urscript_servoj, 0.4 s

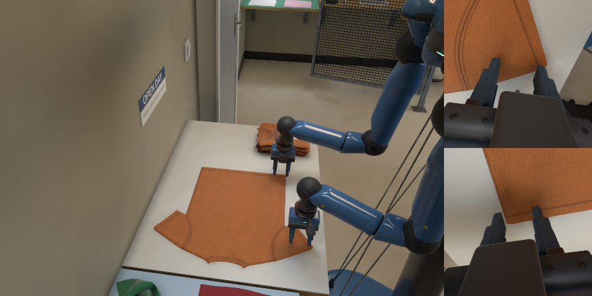R joints 7 0 99 0 -99 -96, 438 -256 38, 1 0 -100, 100 -1 1, 40. L joints -23 -9 108 0 -99 -67, 357 100 38, 0 0 -100, -100 0 0, 49. Torso joints 745. Base. Camera 467 1012 1023, 14 -81 -57, -98 -17 0
servoj([0.1146, 0.0075, 1.7238, 0.0017, -1.7249, -1.6798]) # right
rq_move(147) # right
servoj([-0.3935, -0.1555, 1.8914, 0.0017, -1.7352, -1.1758]) # left
rq_move(122) # left
set_torso([0.745])
set_base([0.000, 0.000, 0.0000])

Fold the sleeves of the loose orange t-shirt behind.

servoj([0.1142, 0.0154, 1.6549, -0.0015, -1.6714, -1.6798]) # right
servoj([-0.3975, -0.1580, 1.8347, 0.0020, -1.6745, -1.1720]) # left
